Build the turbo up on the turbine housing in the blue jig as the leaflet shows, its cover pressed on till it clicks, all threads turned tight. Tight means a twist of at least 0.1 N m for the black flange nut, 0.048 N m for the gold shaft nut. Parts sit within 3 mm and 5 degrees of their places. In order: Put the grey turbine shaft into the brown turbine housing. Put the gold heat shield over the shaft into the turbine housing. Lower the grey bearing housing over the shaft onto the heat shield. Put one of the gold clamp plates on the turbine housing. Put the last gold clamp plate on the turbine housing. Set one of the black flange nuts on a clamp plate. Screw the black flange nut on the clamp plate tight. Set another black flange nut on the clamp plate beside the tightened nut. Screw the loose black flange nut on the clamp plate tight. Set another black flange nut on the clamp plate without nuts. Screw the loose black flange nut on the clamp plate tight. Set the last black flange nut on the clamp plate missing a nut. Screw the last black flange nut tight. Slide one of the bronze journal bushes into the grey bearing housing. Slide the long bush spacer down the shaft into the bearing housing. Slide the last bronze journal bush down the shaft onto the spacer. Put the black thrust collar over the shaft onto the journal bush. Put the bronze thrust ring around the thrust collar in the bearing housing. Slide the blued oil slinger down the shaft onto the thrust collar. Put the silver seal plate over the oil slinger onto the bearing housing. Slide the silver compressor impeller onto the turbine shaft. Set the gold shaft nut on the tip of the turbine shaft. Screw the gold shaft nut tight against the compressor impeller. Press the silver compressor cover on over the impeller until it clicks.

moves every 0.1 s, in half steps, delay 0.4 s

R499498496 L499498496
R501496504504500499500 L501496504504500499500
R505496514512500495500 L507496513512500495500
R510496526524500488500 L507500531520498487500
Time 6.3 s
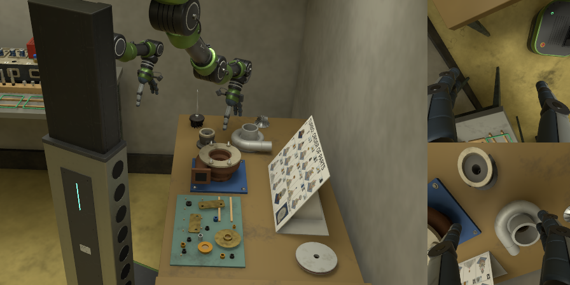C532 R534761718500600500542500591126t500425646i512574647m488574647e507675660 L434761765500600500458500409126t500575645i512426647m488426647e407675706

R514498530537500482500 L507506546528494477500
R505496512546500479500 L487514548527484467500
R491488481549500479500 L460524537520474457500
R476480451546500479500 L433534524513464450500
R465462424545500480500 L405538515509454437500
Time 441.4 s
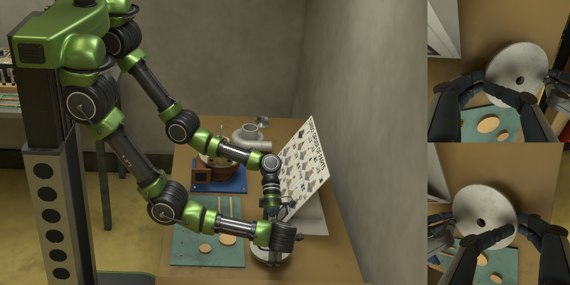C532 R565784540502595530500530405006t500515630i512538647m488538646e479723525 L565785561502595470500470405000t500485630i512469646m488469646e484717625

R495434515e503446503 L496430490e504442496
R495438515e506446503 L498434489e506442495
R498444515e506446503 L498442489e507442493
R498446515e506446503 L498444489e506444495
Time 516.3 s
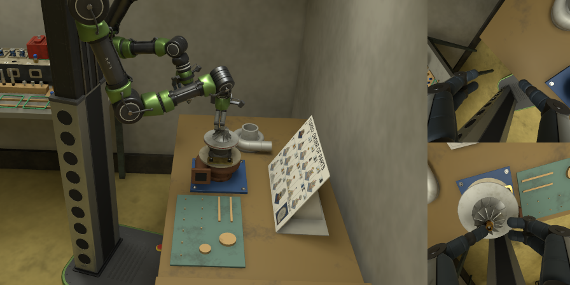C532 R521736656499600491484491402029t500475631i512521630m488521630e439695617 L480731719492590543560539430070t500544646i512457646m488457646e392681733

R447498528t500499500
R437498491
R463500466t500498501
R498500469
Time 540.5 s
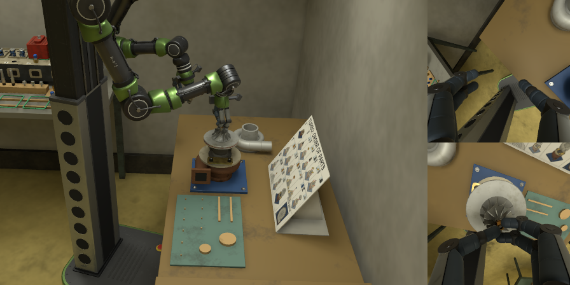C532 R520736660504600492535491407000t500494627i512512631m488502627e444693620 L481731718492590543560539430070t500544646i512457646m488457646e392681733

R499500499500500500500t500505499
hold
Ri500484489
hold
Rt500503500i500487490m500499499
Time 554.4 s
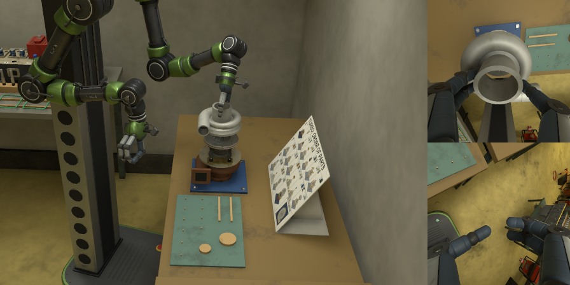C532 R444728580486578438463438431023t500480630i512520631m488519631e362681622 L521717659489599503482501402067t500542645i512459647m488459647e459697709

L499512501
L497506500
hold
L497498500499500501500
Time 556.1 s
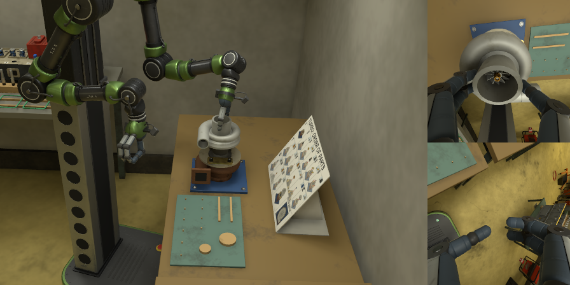C532 R444728580486578438463438431023t500480630i512520631m488519631e362681622 L521731659489599503482501402066t500541644i512458646m488458646e455697711

L489530502
hold
hold
hold
L490530501
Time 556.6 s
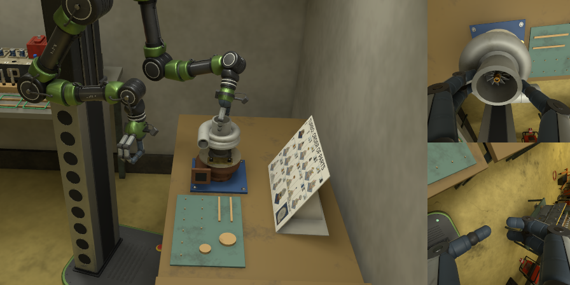C532 R444728580486578438463438431023t500480630i512520631m488519631e362681622 L521731659490599503482501402066t500540644i512457646m488457646e455697711

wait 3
L489518502t500478496i500520498m500520498
L489506502t500500499i500500501m500500501
L489504502t500501500i500499500m500499500
L491504503t500502500i500498500m500498500
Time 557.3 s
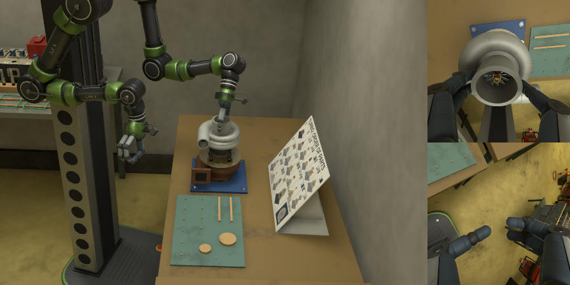C532 R444728580486578438463438431023t500480630i512520631m488519631e362681622 L521732659490599503482501402066t500540644i512456646m488457646e455697711

Lt500503501i500498500m500497500
L496498501t500510501i500494500m500493500
L496490501t500518501i500485500m500486500
L499480501t500514501i500488500m500490500
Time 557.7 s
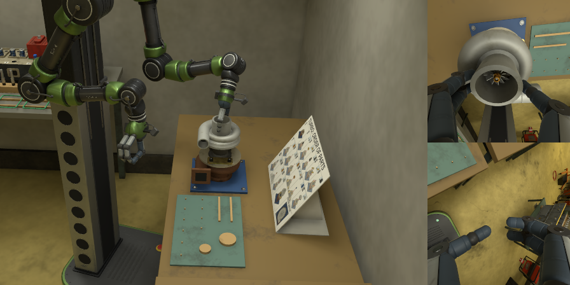C532 R444728580486578439463438431023t500480630i512520631m488519631e362681622 L520732659489599503482501402071t500542644i512453646m488455646e454697711

L500460500i500495500
L499444501t500502500
L484434504
L464436511
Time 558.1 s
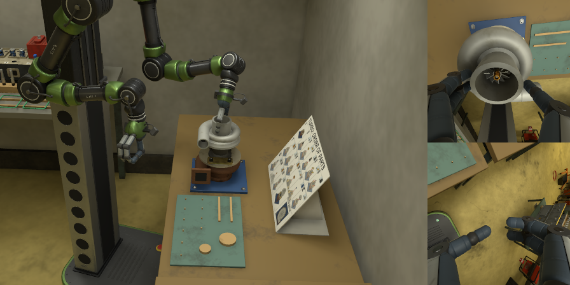C532 R444728580486578438463438431023t500480630i512520631m488519631e362681622 L520731659488599503482501402093t500555645i512444646m488445647e454697711

L433452519
L404472526500500500500
L384488531
L376496534
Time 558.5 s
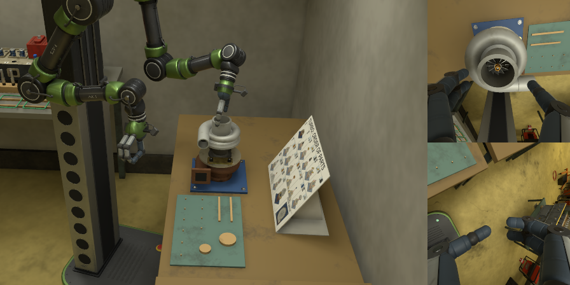C532 R444728580486578438463438431023t500480630i512520631m488519631e362681622 L519722660488599503482501402100t500559645i512441646m488443647e456697710

L377498535
L383500533
L407500526
L436500519
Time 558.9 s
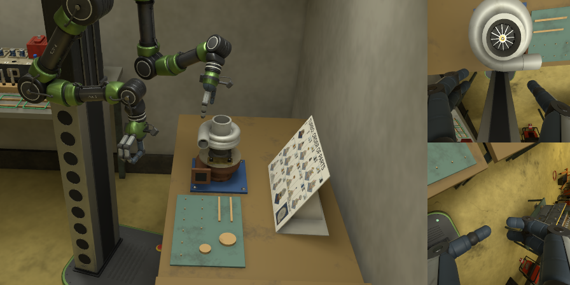C532 R444728580486578438463438431023t500480630i512520631m488519631e362681622 L503717664489599503482501402100t500559645i512441646m488443647e446698715

L466500510
hold
hold
hold
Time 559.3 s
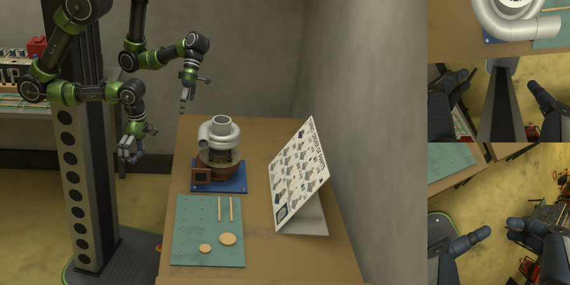C532 R444728580486578438463438431023t500480630i512520631m488519631e362681622 L484717669489599503482501402100t500559645i512441646m488443647e428696726

hold
hold
hold
hold
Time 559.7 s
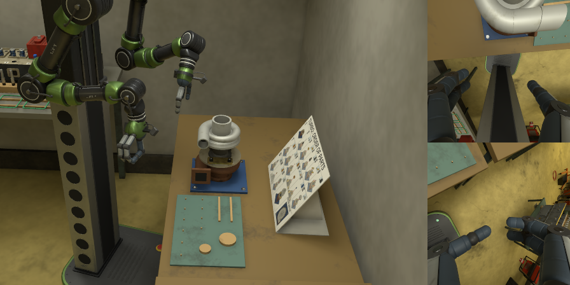C532 R444728580486578438463438431023t500480630i512520631m488519631e362681622 L481717670489599503482501402100t500559645i512441646m488443647e424695729

hold
hold
hold
hold
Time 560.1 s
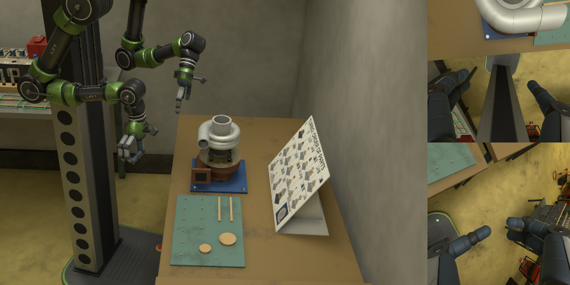C532 R444728580486578438463438431023t500480630i512520631m488519631e362681622 L481717670488599503482501402100t500559645i512441646m488443647e424695729

hold
hold
hold
hold
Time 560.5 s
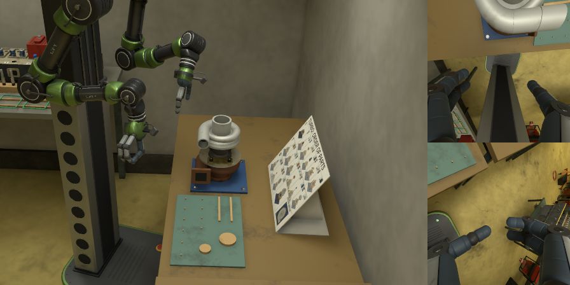C532 R444728580486578438463438431023t500480630i512520631m488519631e362681622 L481717670488599503482501402100t500559645i512441646m488443647e424695729

done
